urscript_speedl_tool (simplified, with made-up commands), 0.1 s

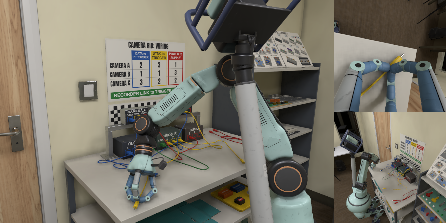R -94 441 731, -9 83 -55, -92 -28 -28, 2, tips 0 -9 133, 7 4 129, -7 6 133. Base. Camera 1296, 0 20 98, 100 0 0

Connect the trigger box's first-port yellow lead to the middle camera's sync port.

speedl(in_tool([0.022, 0.011, -0.028, 0.00, 0.00, 0.00]), a=5)
rq_move(255)
set_thumb([0.000, 0.000, 0.000])
set_index([0.000, 0.000, 0.000])
set_middle([0.000, 0.000, 0.000])
set_base([0.000, 0.000, 0.00])
